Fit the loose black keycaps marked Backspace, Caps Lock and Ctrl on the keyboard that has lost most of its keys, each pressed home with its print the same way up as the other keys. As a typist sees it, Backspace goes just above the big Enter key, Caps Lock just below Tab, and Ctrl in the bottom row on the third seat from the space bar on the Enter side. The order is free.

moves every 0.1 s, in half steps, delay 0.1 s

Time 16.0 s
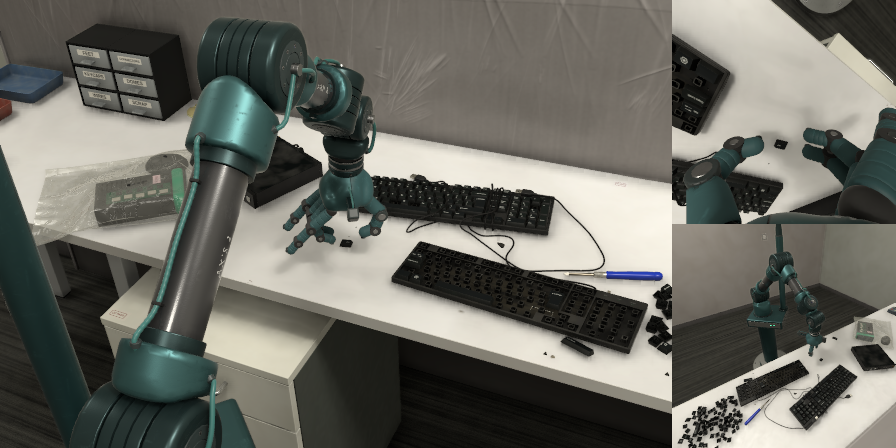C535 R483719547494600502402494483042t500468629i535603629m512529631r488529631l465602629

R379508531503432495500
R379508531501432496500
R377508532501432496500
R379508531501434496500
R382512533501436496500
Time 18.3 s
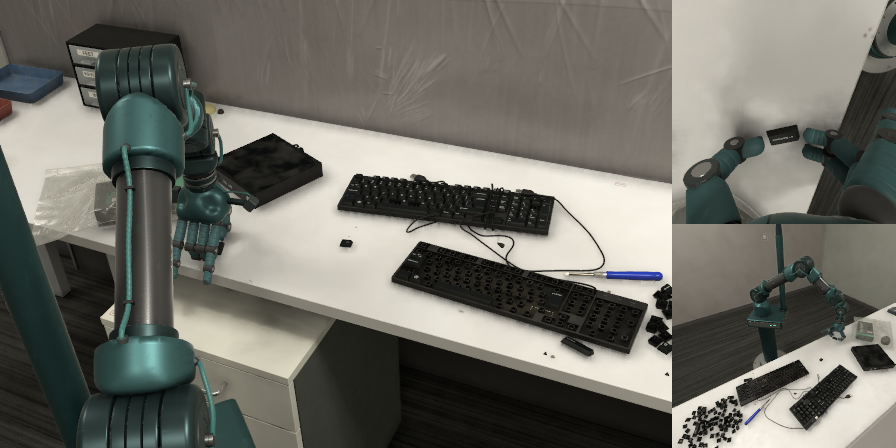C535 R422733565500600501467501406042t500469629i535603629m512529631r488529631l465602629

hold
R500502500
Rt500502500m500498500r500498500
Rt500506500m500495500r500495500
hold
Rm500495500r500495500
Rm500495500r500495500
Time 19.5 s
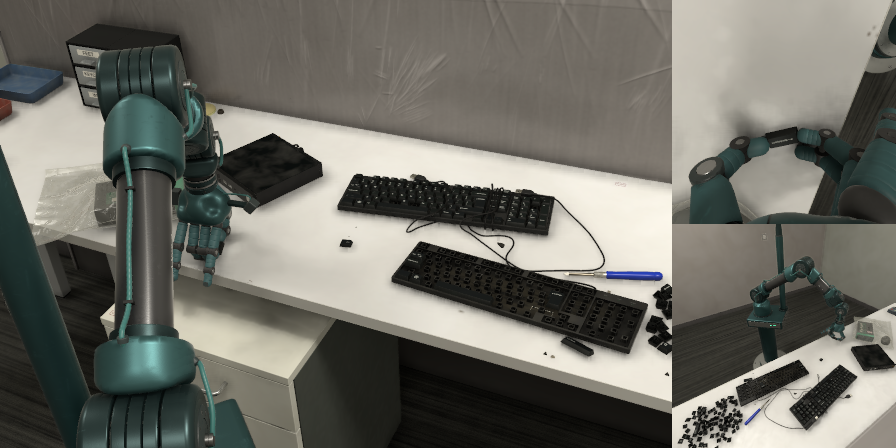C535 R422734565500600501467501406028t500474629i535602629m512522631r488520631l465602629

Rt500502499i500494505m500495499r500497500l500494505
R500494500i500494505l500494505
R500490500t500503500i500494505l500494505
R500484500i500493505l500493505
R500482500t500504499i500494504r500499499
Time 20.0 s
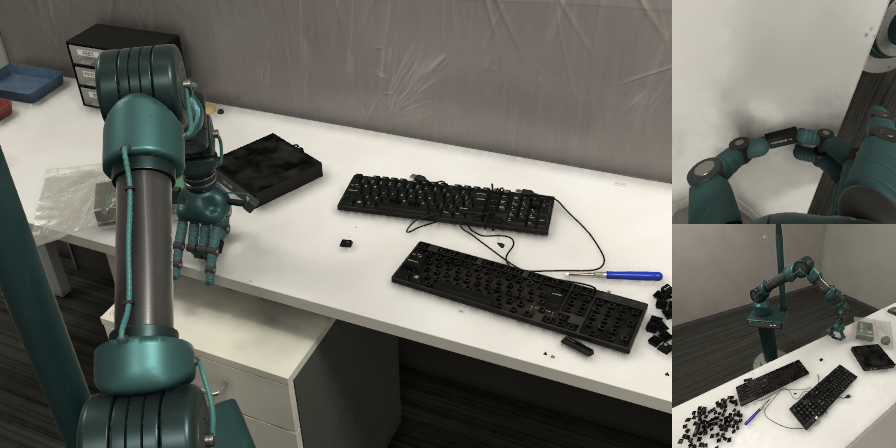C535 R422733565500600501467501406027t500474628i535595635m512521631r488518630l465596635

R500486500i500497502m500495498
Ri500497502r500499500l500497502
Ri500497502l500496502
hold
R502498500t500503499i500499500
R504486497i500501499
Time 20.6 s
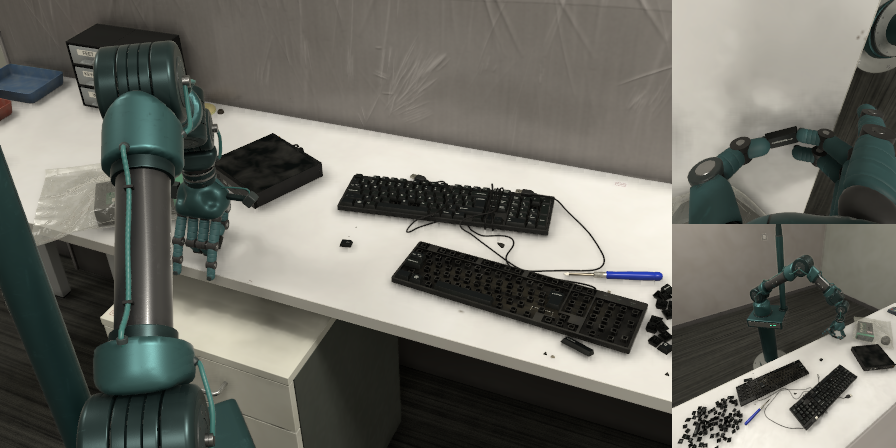C535 R422731565500600501467501406025t500475628i535587641m512521631r488516630l465586641

R511470492500502500500t500502499l500502499
R526452486500506500500i500503498m500496498r500501500l500504498
R548444480500512500500i500504497l500505497
R577458472500524500500t500502500i500505497l500505497
R600482466500538500500i500505497m500496499l500505497
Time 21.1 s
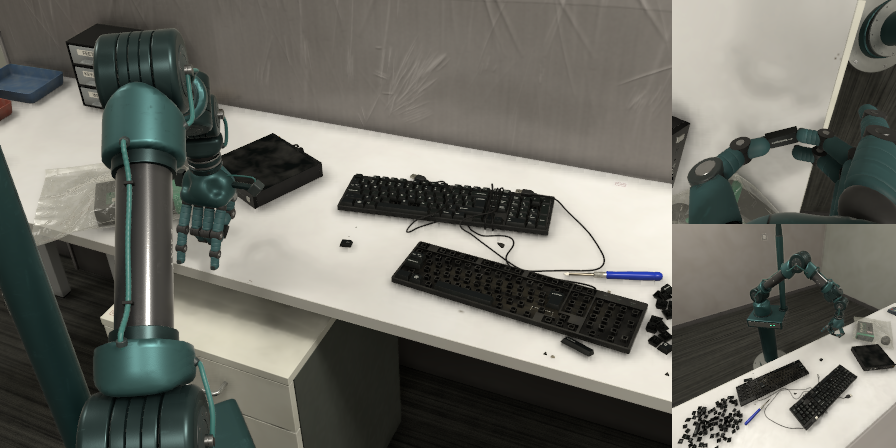C535 R428721562500600501462501407026t500475628i535589639m512521631r488517630l465589639

R612496464500544502500l500504497
R614502466500548502500i500502498l500503498
R614502466500548500500t500502499i500502499l500502498
R612504466498548500500l500502498
R614502466498548500500i500502499
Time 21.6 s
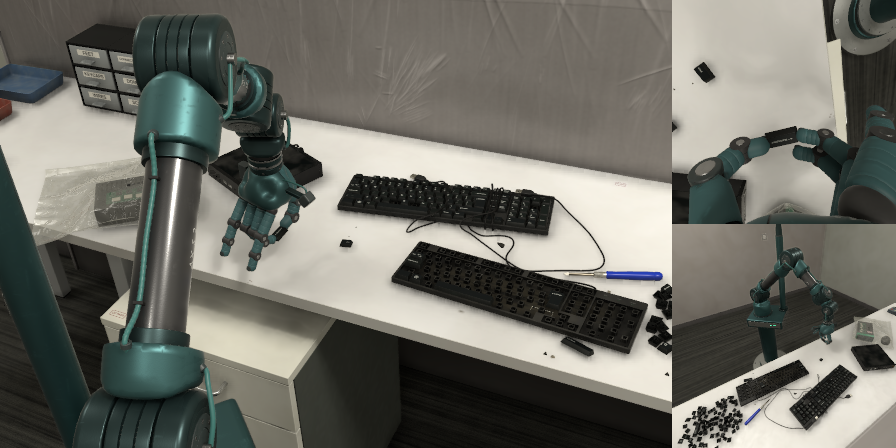C535 R457719552500600502429501430026t500474629i535595636m512521631r488517630l465595636

R614502466500548500500i500502498
R614502466500548500500i500503498l500501499
R614504464500548502500
R610504466500546502500
R614504466498548500500l500501500
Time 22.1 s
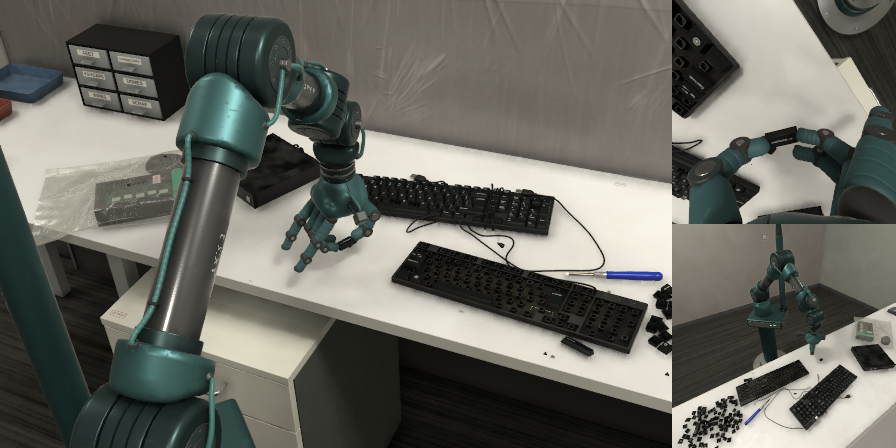C535 R484720544499600501407500464026t500474629i535597634m512521631r488517630l465596634

R614504466498548500500
R614502466500548500500
R612502464500546500500
R614504466498548500500
R614504466498548500500
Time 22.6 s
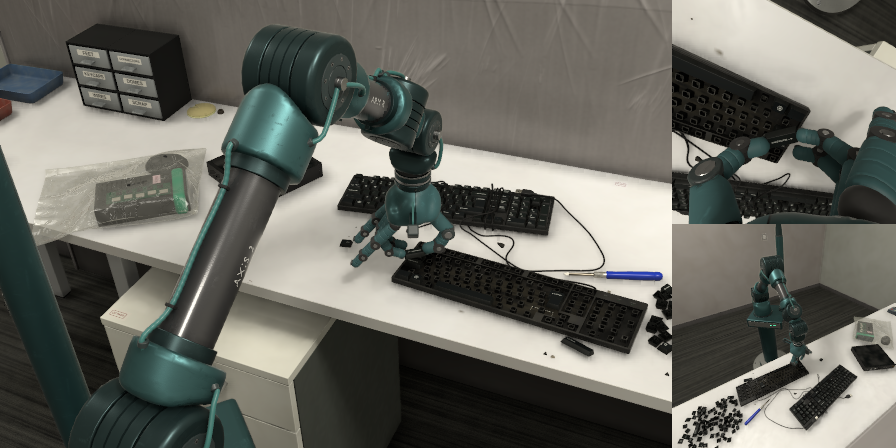C535 R518721533498600501401498512026t500474629i535599632m512521631r488517630l465597634

R612502466500548500500i500499501l500501499
R614504464500548500500
R612504466500546500500
R614504466498546500500i500501499l500499500
R610506466498542500500
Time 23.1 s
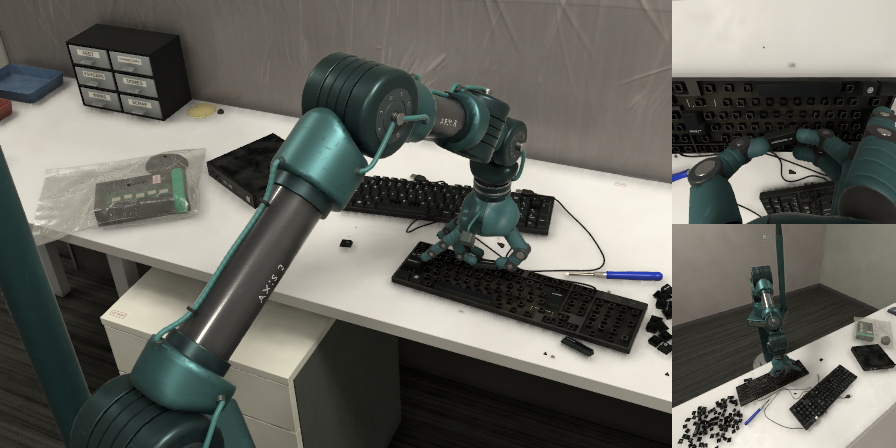C535 R548722524498600502416497554026t500474629i535598633m512521631r488517630l465598633

R599514470500530500500
R581522475500516500500
R558526483
R537524488500502498500
R515514496
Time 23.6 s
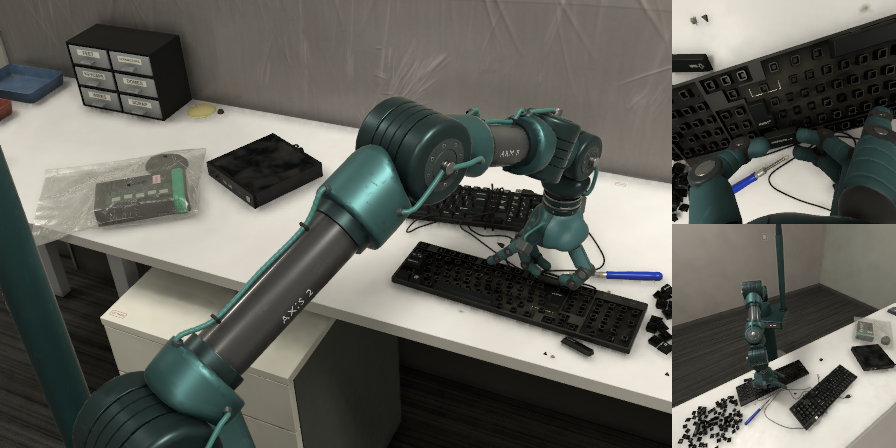C535 R572726516497600501431497572026t500474629i535597634m512521631r488517630l465596634

hold
hold
R500500500
R500500500
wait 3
R500504502
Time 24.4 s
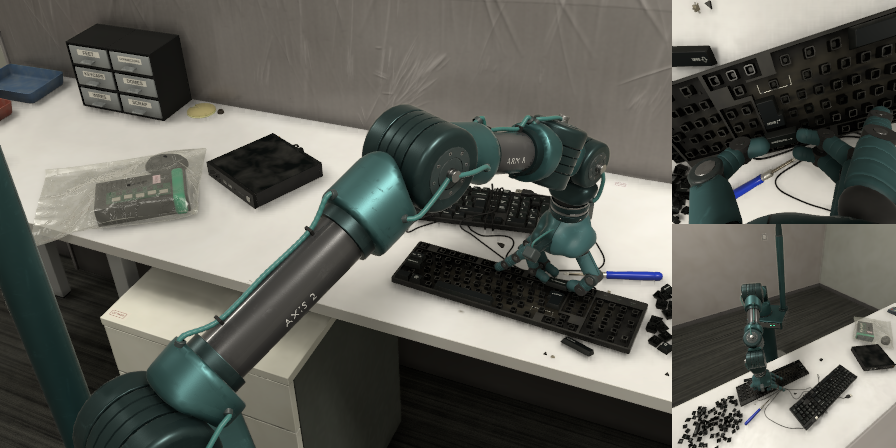C535 R574728515498600501431498572026t500474629i535597634m512521631r488517630l465596634

R502506502
R502508502
R500508500
R500508500
hold
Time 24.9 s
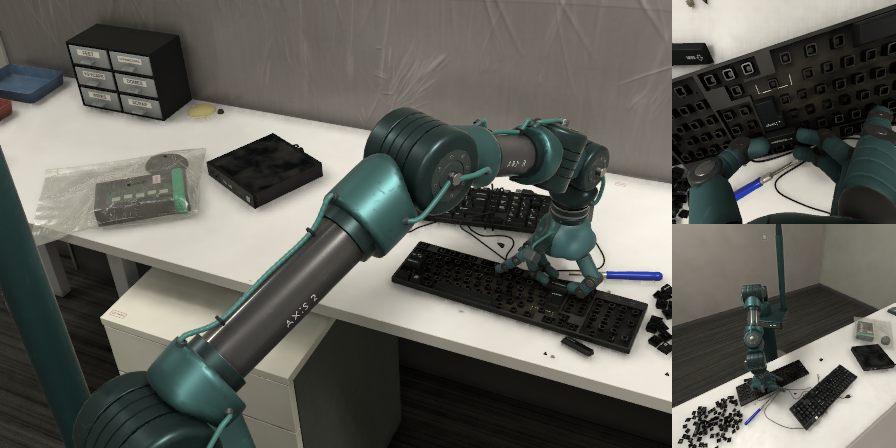C535 R574729516498600501431498572026t500474629i535597634m512521631r488517630l465596634

R500502500
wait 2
Rt500501499i500501499m500497499
Rt500501500m500499500
Rt500499500i500501500m500501500
Ri500501499r500501500
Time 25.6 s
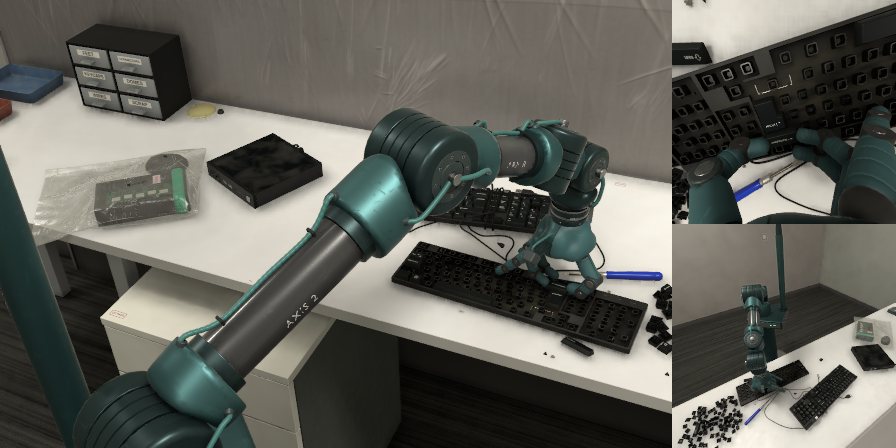C535 R574730516498600501431498572027t500474629i535596635m512521632r488517630l465596634

Rt500499500m500501500r500502500
Rt500498500m500501500
Rt500496500i500499501m500503500r500504500
Rt500494500m500504499r500504500
Ri500499501
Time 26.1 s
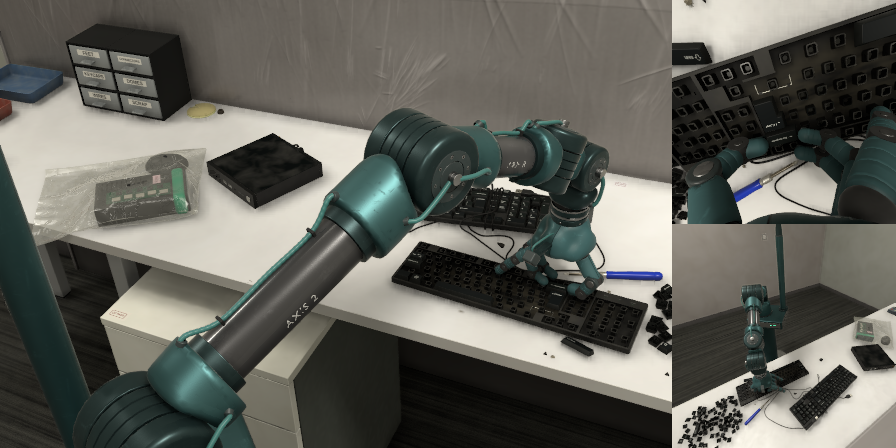C535 R574730516498600501431498572031t500472629i535597634m512524632r488520630l465596634

Rt500497500i500501500r500502500
Rm500501500
Rt500501500r500501500
Rt500502500i500503498r500503500l500503498
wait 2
R500494500502502502500i500503497l500503498
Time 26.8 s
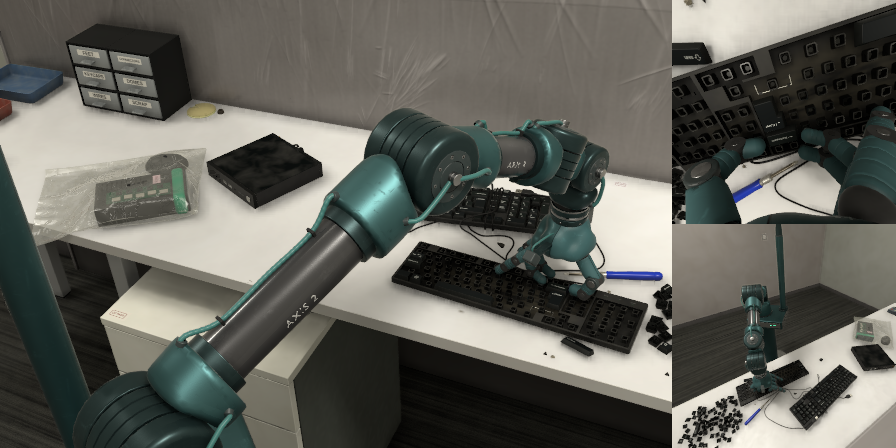C535 R574730516498600501431498572037t500470628i535598633m512526631r488525630l465598632

R498486500t500501500l500503498
R494482503505500503500i500503498
R487484508505500503500t500501500l500501499
R483490511505500503500i500501499
R478496514505500503500
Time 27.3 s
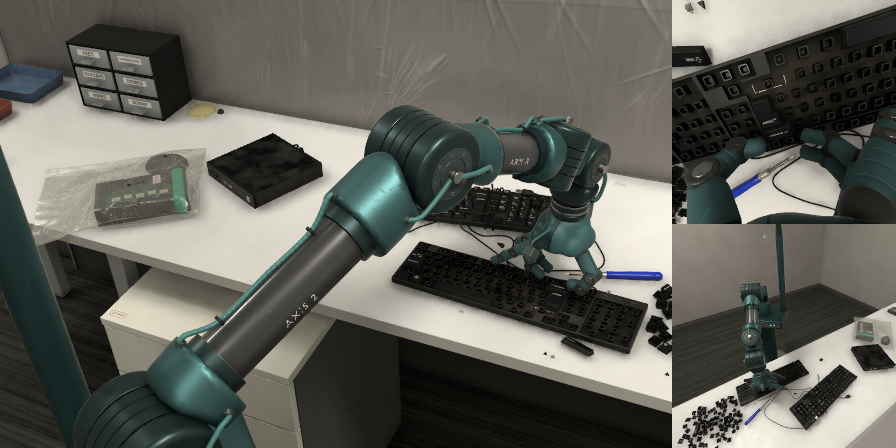C535 R573727516496600504432494573036t500471628i535603629m512526631r488525630l465602630

R481502509i500502498l500502498
R487504506502500502500l500503497
R494508503
R498512502
R500516502
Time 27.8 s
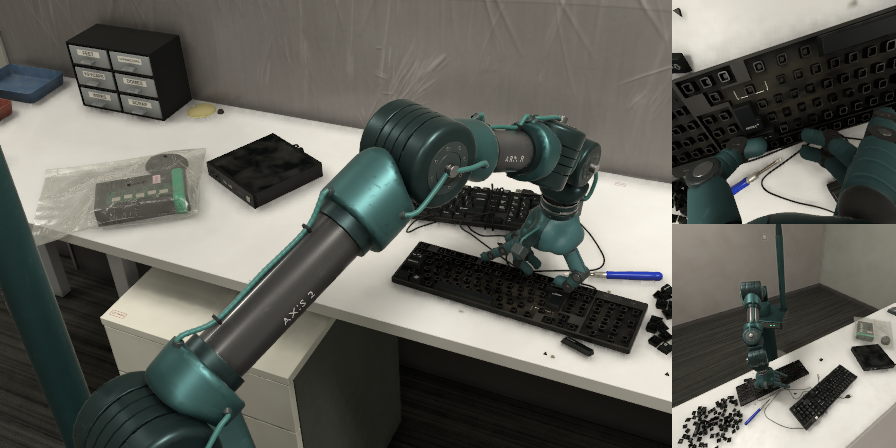C535 R569727519494600506432491573036t500471628i535600631m512526631r488525630l465600631

R500520500
R500522500
R498526500
R498532500t500499503m500499500
R496538501
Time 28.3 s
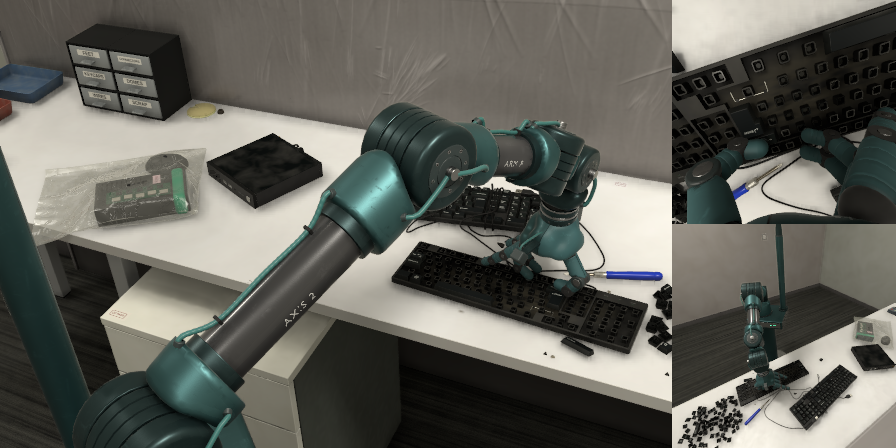C535 R569730519495600506432492573034t500473625i535601631m512526631r488525630l465600631

R494536503t500497506
Rt500496507
Rt500496508
Rt500495509
Rt500494510
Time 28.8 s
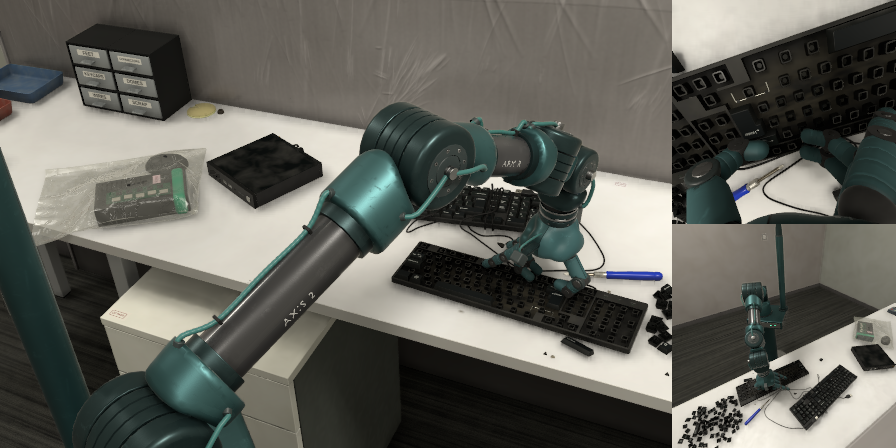C535 R570731519496600506432493573033t500474623i535601631m512526630r488525630l465600631

Rt500494511m500500501
R494532503t500493511
R494518503t500492511
R494502503t500492511
R496488501t500492510
R498478498t500498504i500502498m500498500r500499501l500502498
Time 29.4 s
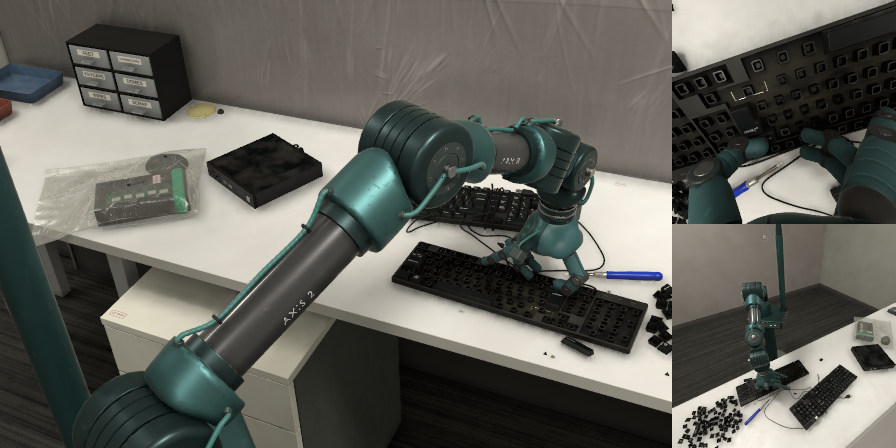C535 R569729519496600505432493573035t500473629i535601631m512526631r488525630l465600631

R498468500t500502497m500499499r500500501
R491464506t500506494i500500499m500498499r500498500l500501499
R472460515t500507494i500497502m500498499r500498499l500498501
R447462525500498500500t500502497i500502498m500499500r500498499l500503497
R423476538498494498500m500500501r500499500
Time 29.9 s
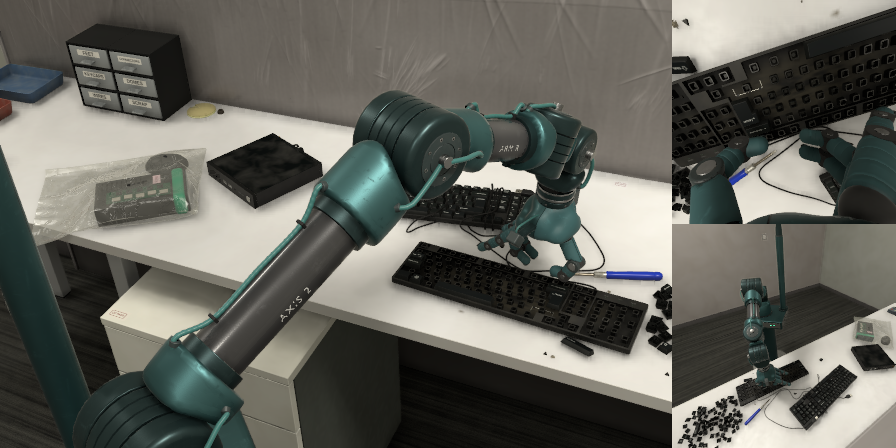C535 R567722520494600506432492573033t500473630i535599632m512524630r488525631l465599632

R404496548498492498500i500505495m500499500r500498500l500505496
R397506551497492496500i500505495m500499500r500499500l500505495
R397506551497492496500
R397506551497490496500t500502499i500503497m500498499r500499499l500502498
R397506551497490496500t500501500i500505496m500499500r500499500l500503497
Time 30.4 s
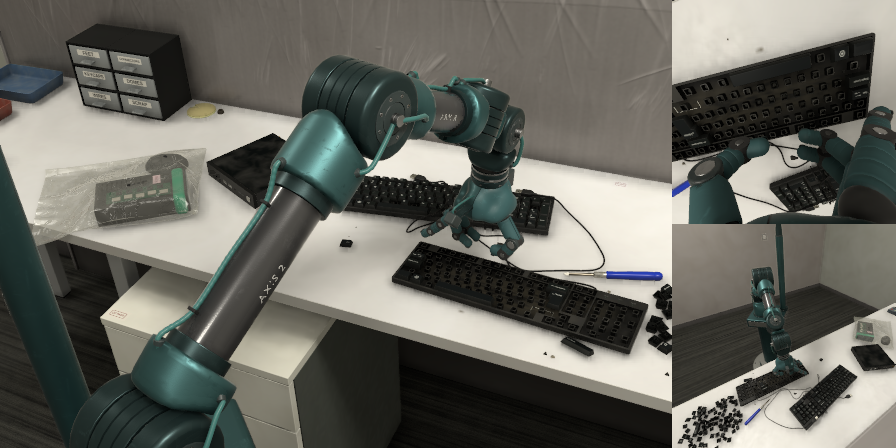C535 R542719532497600504427495568030t500474628i535598633m512523630r488523630l465599632

R397508551498490498500
R397508551496492499500t500503500i500502498m500498500r500498500l500501499
R397506551495492497500t500501500i500503497m500499500r500500501l500504496
R397506551497492496500t500501500i500502498r500499500l500504496
R399508552498490498500r500500501
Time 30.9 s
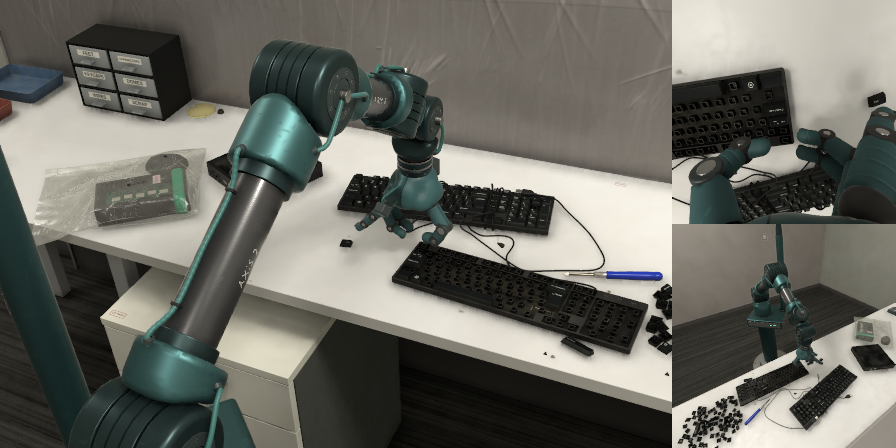C535 R514721546499600501421499562027t500476628i535599633m512521630r488521630l465598634

R401512552498490498500
R412520548498494498500i500504496
R430526542500496498500
R452526530500498500500i500503497
R469520521i500502498
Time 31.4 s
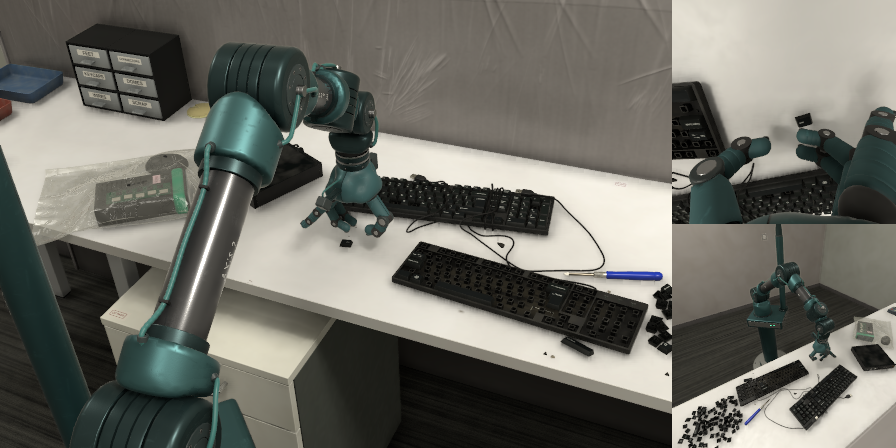C535 R492724558502600499418502557027t500476628i535599632m512521630r488521631l465598633

R485512510
hold
Ri500502498
hold
Ri500505495
Ri500506495
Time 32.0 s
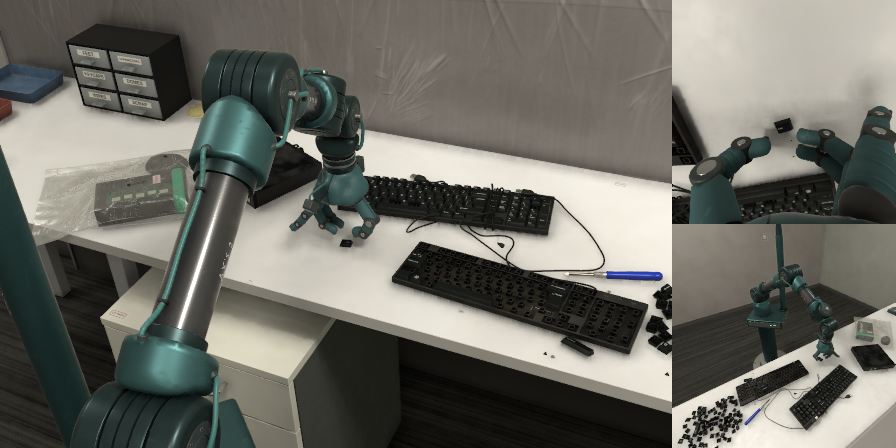C535 R486728562501600499417502556027t500476628i535597634m512521630r488521631l465598633

hold
Ri500503498
Ri500502498
hold
Ri500502498
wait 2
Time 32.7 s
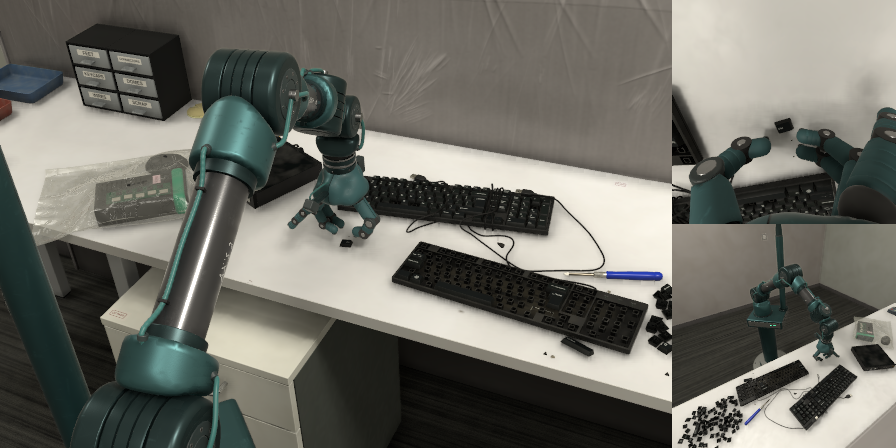C535 R486728562501600499417502556027t500476628i535602630m512521630r488521631l465598633

R500510500
R500522500
R500528500500502500500
R500528500
R500520498
R500508500
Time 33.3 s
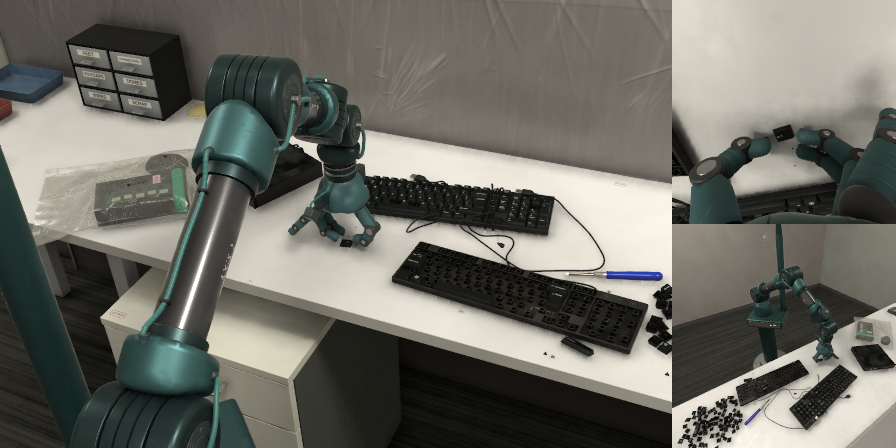C535 R486733562501600499418502557027t500476628i535603629m512521630r488521631l465598633

R500502500l500505496
Rl500505495
Rt500502500m500499500r500498499
Rt500505500m500495500r500495499l500503497
hold
Rr500495500
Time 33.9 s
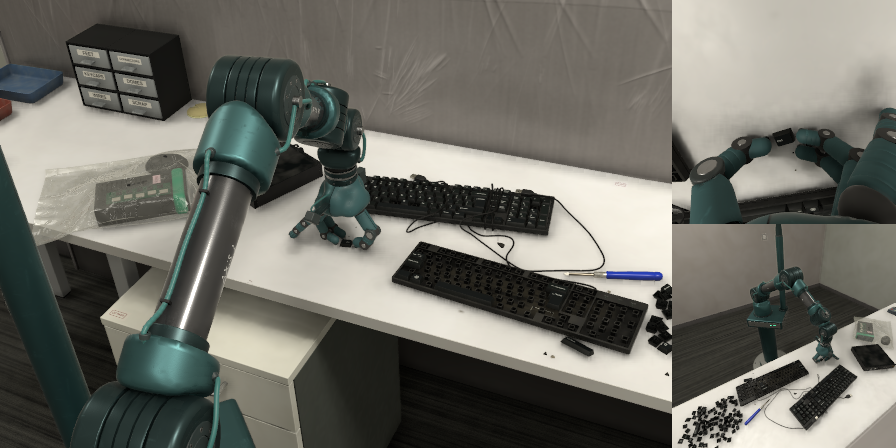C535 R486734562501600499418501557025t500477628i535603629m512520630r488520630l465600632

Rt500504500m500495500r500496500
Rr500496500
R500502500t500503500m500496500
Rt500504499r500498500
Rt500501499i500499501m500499500l500502498
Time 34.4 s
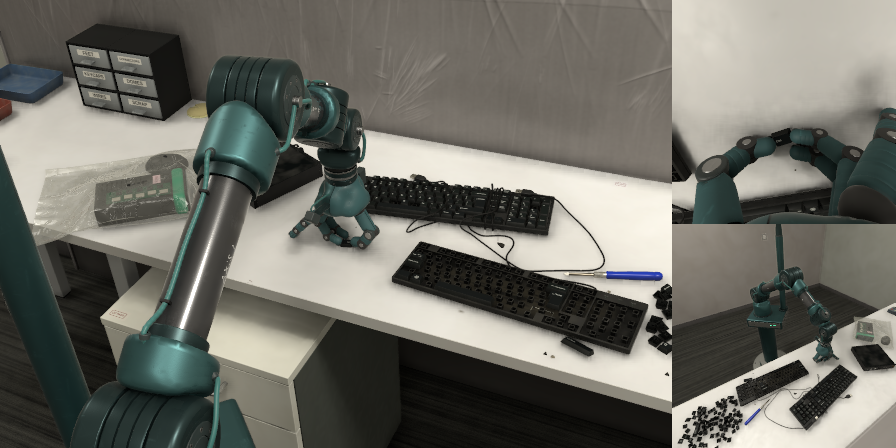C535 R486734562501600499418501557014t500481629i535603629m512514630r488513630l465600632

Rt500501498i500494505m500498499r500499499l500499501
Rl500497503
R500496500t500503499i500494505m500496499r500498500l500495504
R500492500i500494505l500494504
R500486500i500494505m500497499r500499500l500495504
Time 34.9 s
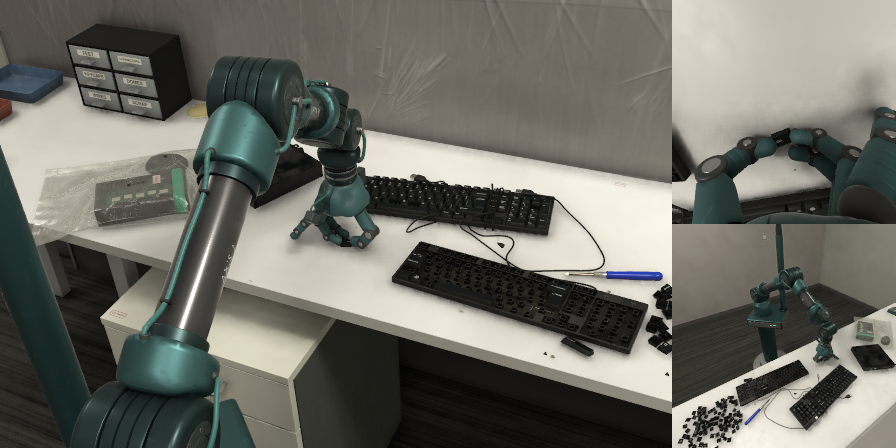C535 R486734562501600499418501557012t500482628i535599632m512514631r488512629l465598633

R500482500i500493505m500496498r500499499l500495504
R500486500l500494504
Rr500499500l500498502
Ri500496502
Ri500496502l500499500
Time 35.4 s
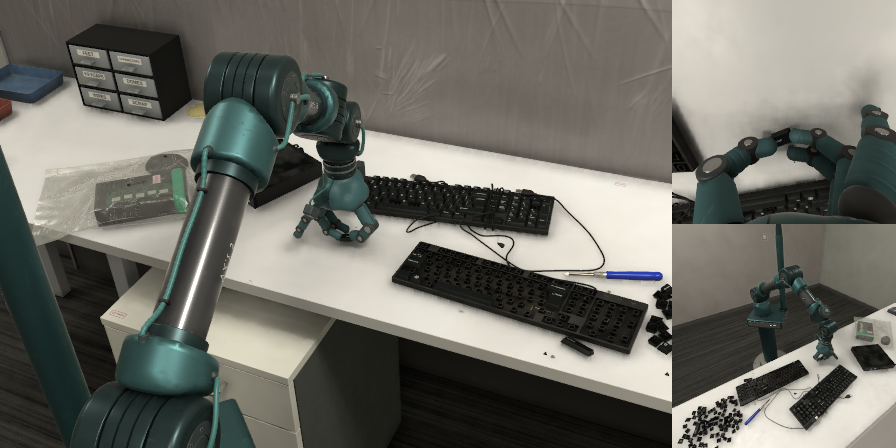C535 R486731562501600499418502557011t500483628i535590639m512514631r488510629l465590639

R500498500l500499500
R503484495
R508468489500504500500t500502500i500501499l500499501
R519454477500522500500t500501500i500503498r500501501l500501500
R531448465500544498500i500505497m500497499l500502499
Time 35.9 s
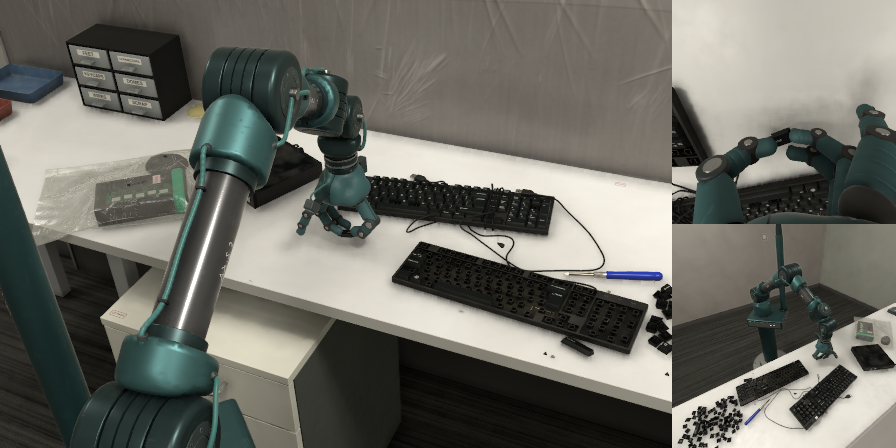C535 R487726560501600499420502559011t500483629i535587640m512513631r488510630l465590639

R542460459500564498500i500505497l500503498
R550480456500576500500i500505497l500504497
R554494455502582500500i500504497
R554502455502582498500i500503498l500503498
R554502455502582498500i500503498l500502498
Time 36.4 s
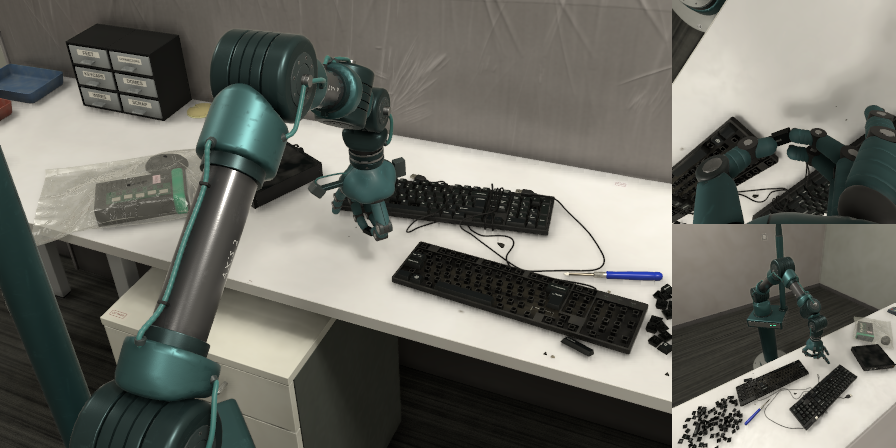C535 R498719550502600499464502593011t500482629i535593637m512514631r488511630l465594637

R554504455502582500500l500502498
R556504455502584500500l500503497
R554502455500582500500
R554502455500582498500
R554502455502582498500i500501500
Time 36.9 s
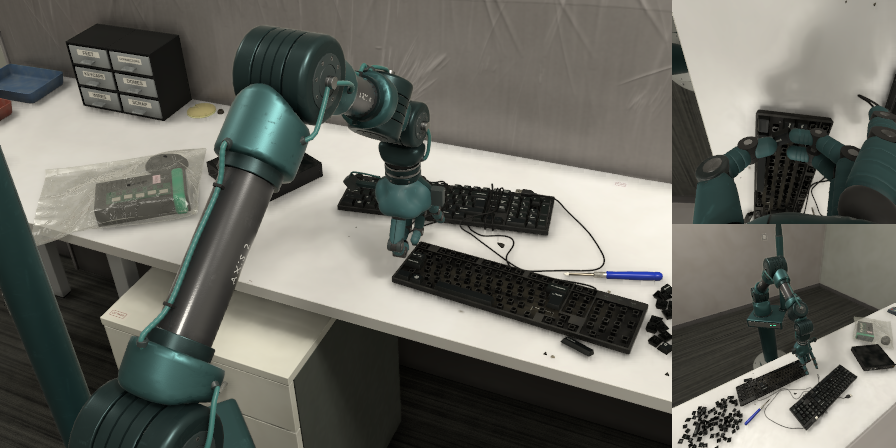C535 R514720537501600499546501589011t500482629i535596635m512514631r488511630l465594637

R554502455502582498500
R554502455502582500500
R554504455502584500500
R554504455500582498500i500502499
R554504457500580498500
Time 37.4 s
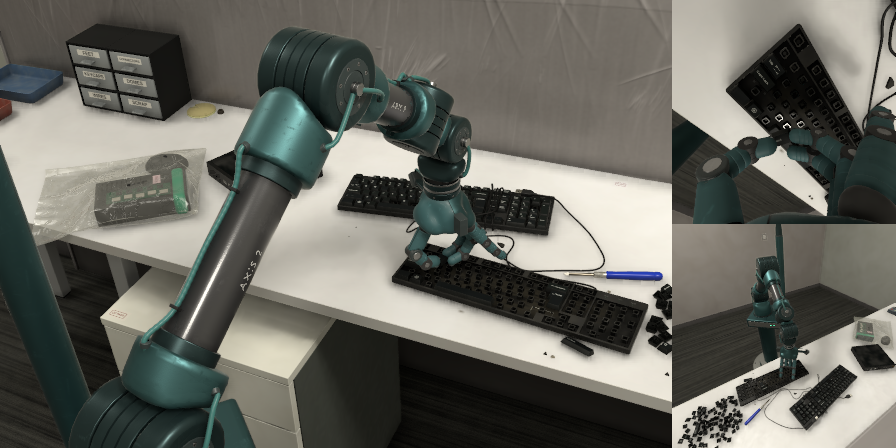C535 R527721526502600499592499538011t500482629i535597634m512514631r488511630l465594636

R554504457502582498500
R554502455502582498500
R552502455502580498500
R554504455502582498500
R554506455502580498500
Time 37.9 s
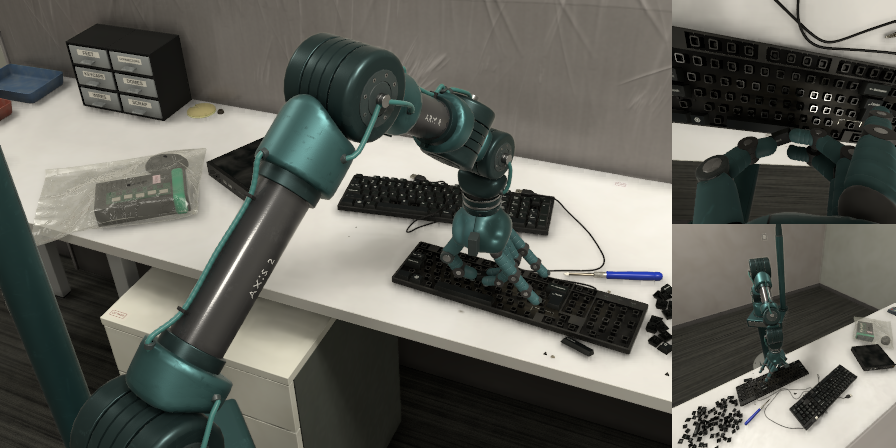C535 R543721512502600499590497457011t500482629i535597634m512514631r488511630l465594636

R557512452502570500500
R557520452502556500500
R543526463500530498500
R528526475500510500500
R515516490
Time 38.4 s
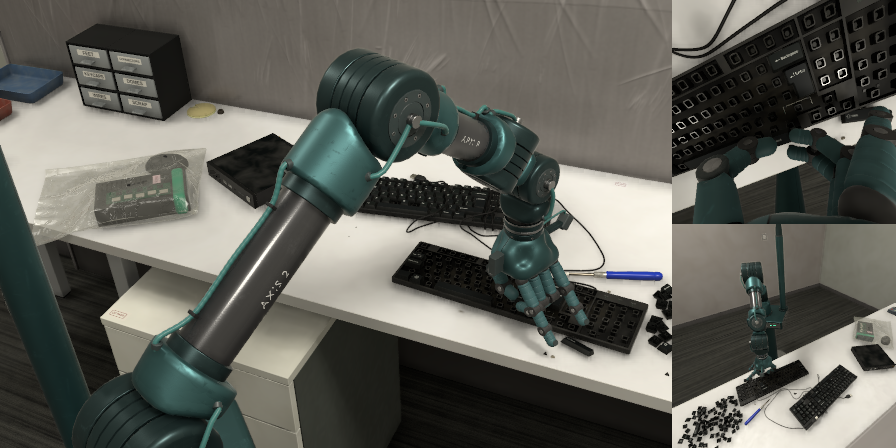C535 R555726502502600499560498420011t500482629i535597634m512514631r488511630l465594636

hold
R500500500
hold
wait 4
R500504498
R500508498
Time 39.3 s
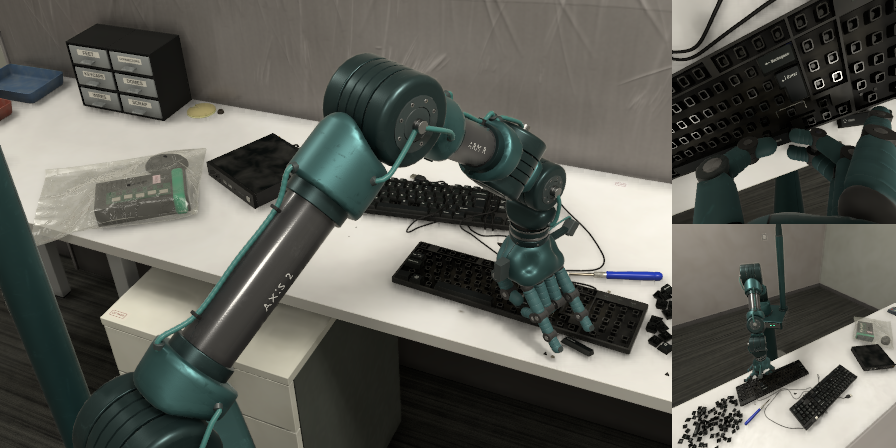C535 R557728500502600499560498420011t500482629i535597634m512514631r488511630l465594636

R500508498
R500508500
R500506500
R500506500
hold
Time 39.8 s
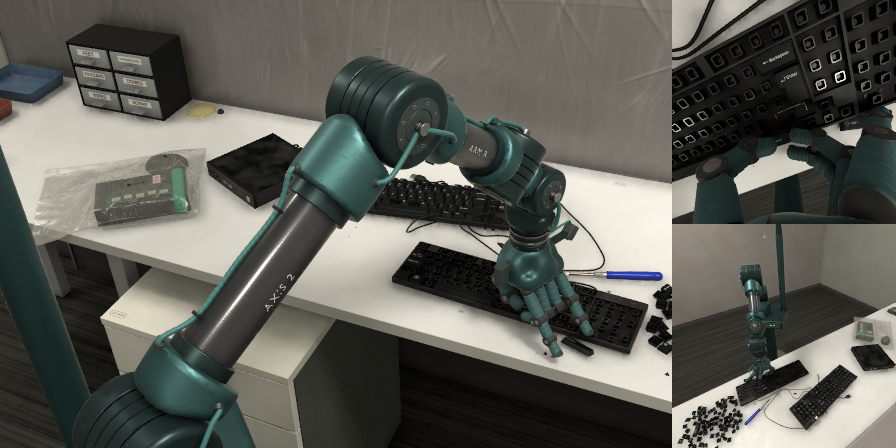C535 R557730500502600499560498420011t500482629i535597634m512514631r488511630l465594636

hold
hold
Rt500501500i500501499m500499500l500503498
Rt500501500i500501500m500499500l500501500
Rt500499500m500501500
Ri500501499r500501500
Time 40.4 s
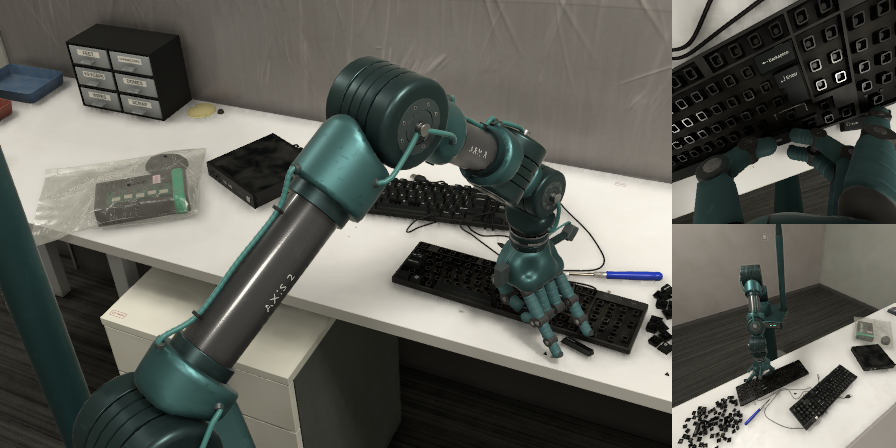C535 R557730500502600499560498420012t500482629i535597634m512514631r488511630l465595636

Rt500498500i500501500m500501500r500502500l500499501
Rt500498500i500498502m500502500r500503500l500497502
Rt500495500i500499501m500505500r500505500l500498502
Rt500496500m500505499l500500501
Rt500498500i500502498m500503499r500504500l500503498
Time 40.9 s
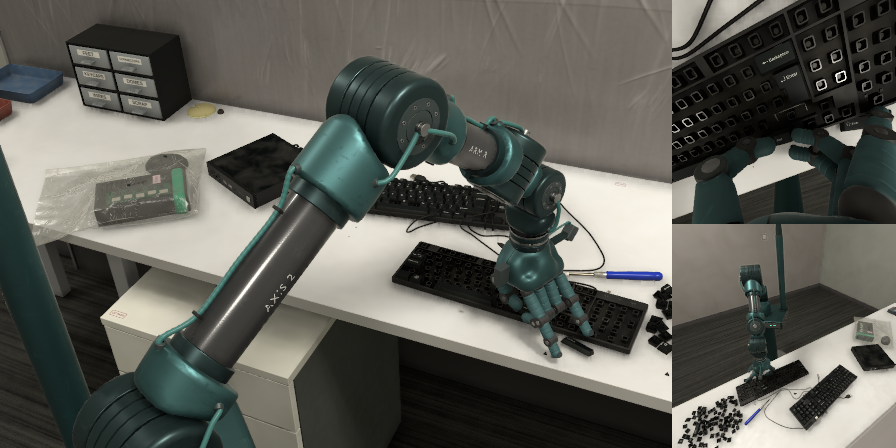C535 R557730500502600499560498420016t500480629i535596635m512516632r488513630l465592638

Ri500504497r500503500l500506495
Ri500505496m500499500
Rt500501500i500504497r500502500l500507494
Ri500504496l500507494
Ri500503497l500507494
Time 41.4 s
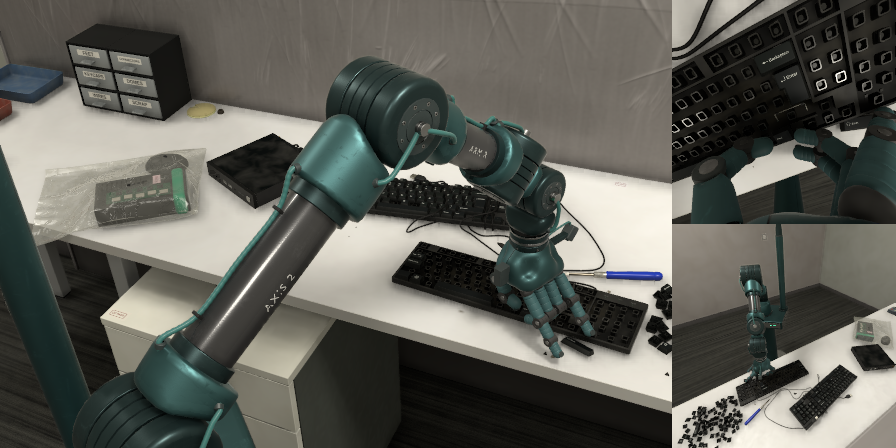C535 R557730500502600499560498420022t500478629i535600632m512519631r488518630l465597634

Rl500504496
Rl500504497
hold
R500496500498500498500
R500490500i500504496
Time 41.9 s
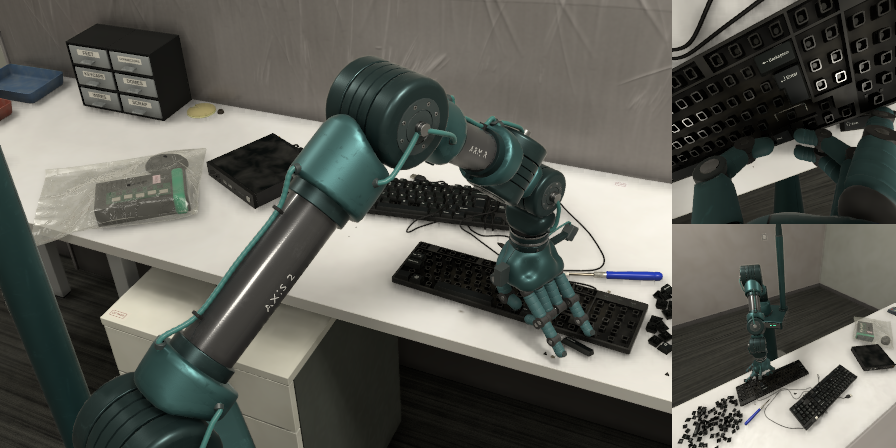C535 R557730500502600499560498420021t500479629i535599632m512518631r488519630l465602630

R502486500496500499500
R508486497495500497500
R511488494495500497500
R517492491495500497500
R517500491496500499500
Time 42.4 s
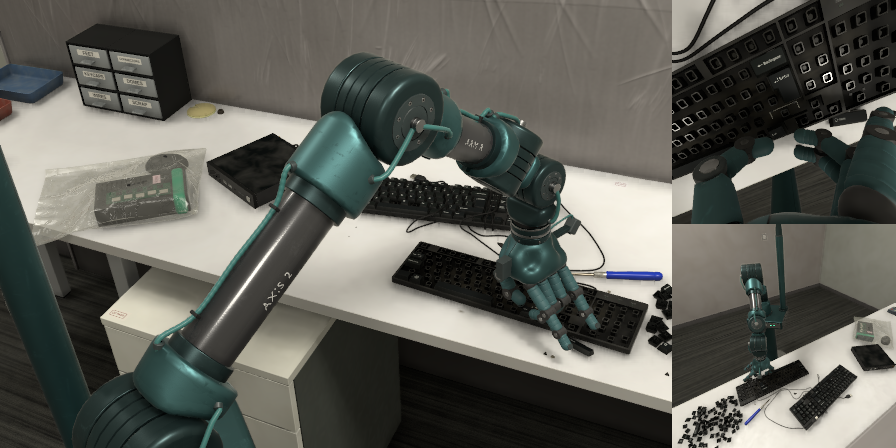C535 R559726499504600495559493420021t500479629i535599632m512518631r488519630l465603629

R511504492
R507508495498500498500
R504510499
R500514500
R500516500
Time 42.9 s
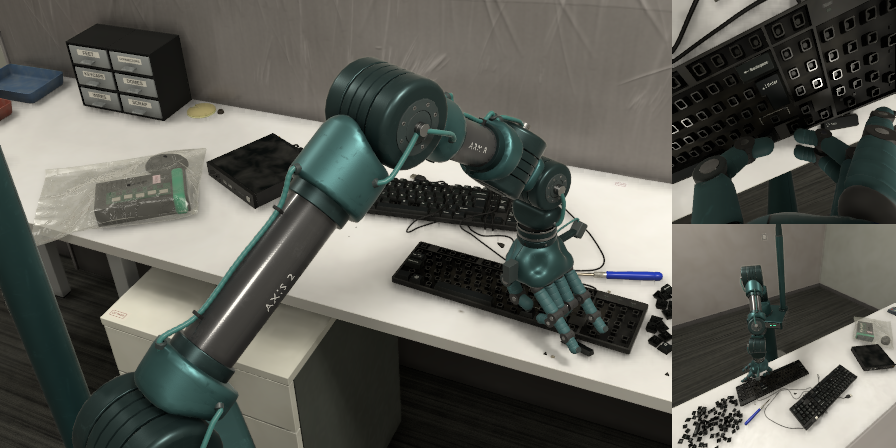C535 R561728497505600493559491420021t500479629i535599632m512518631r488519630l465603629

R500520500
R500524500
R500530498
R501536496
R501536494t500496506
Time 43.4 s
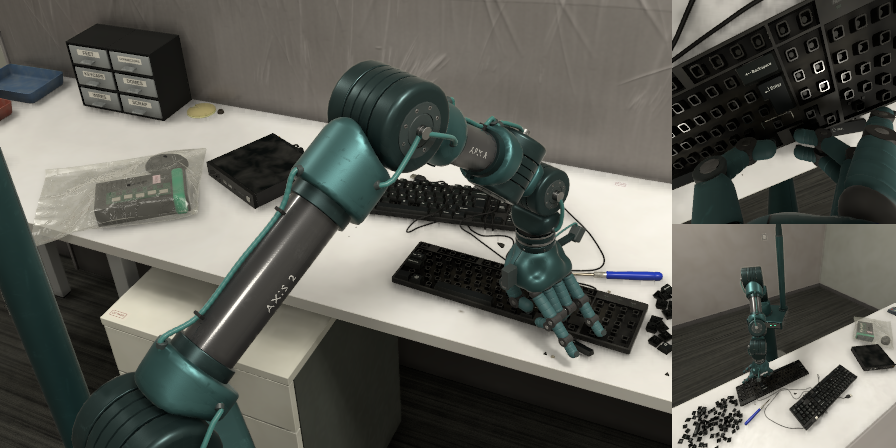C535 R561731498506600494560492420018t500482623i535599632m512518630r488519630l465603629

R501534494
Rt500494509
Rt500493510m500501502
Rt500492511
Rt500491511
Rt500490512m500502502
R499524494t500489513m500502503
R499508494t500488514
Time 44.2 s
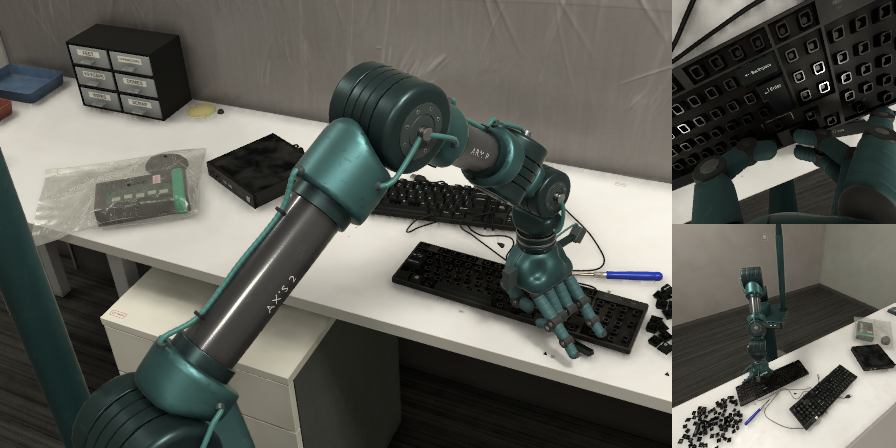C535 R561731498505600495560493420017t500483623i535599632m512518630r488519630l465603629

R499494494t500487513m500502502
R498480498t500487511m500500499
R496468499498500500500t500485507m500502498r500503500
R495454497500500502500t500485502m500506498r500507500
R491442491503500504500t500491496m500509499r500510500
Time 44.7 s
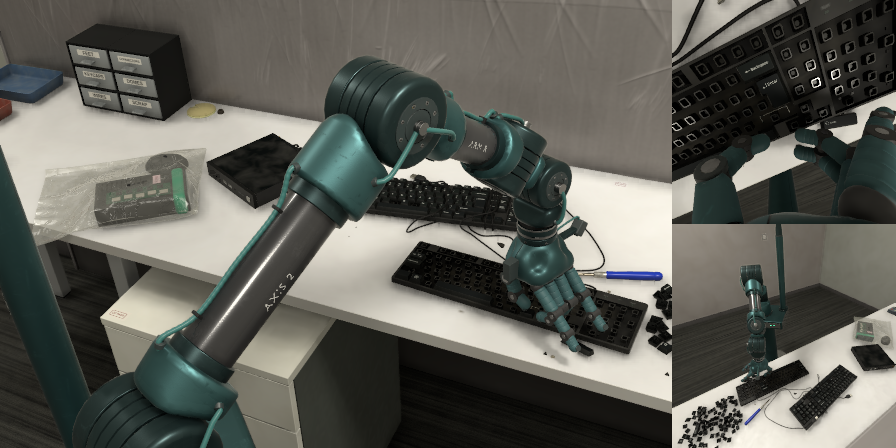C535 R561726497505600494559492420029t500472636i535599632m512520631r488519630l465603629

R481430485507500505500t500495494m500511500r500511500
R475430480507500505500t500496498m500512505r500512505
R472436478507500505500t500495503m500509507r500510507
R477452481m500507507r500507507
R483466484503500504500
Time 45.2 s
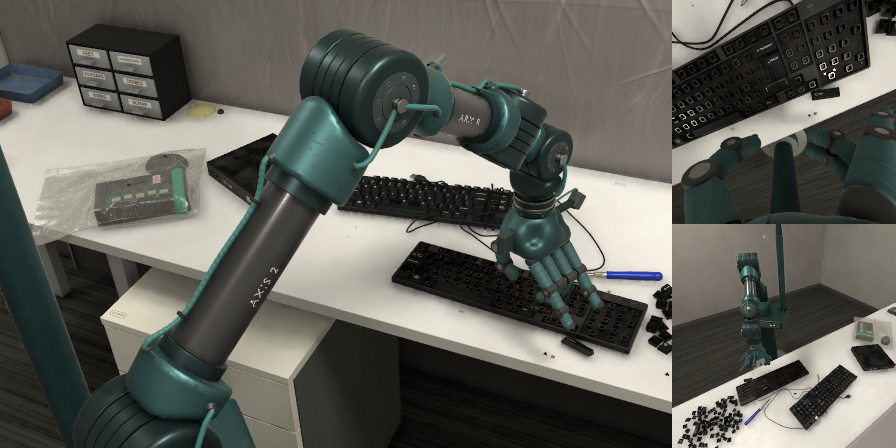C535 R556710494502600498559497420050t500464632i535599632m512533633r488533633l465603629

R489480492r500501502
hold
hold
hold
hold
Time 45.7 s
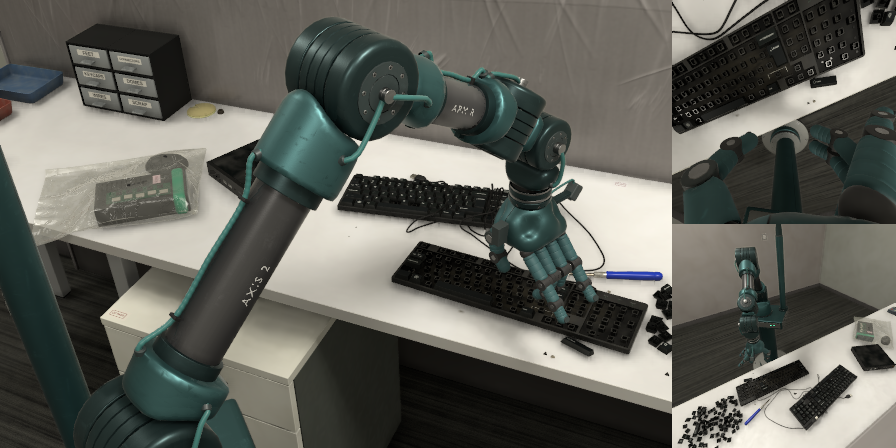C535 R553704491500600500559500420060t500459638i535599632m512538638r488538639l465603629

R500500500
hold
hold
hold
hold
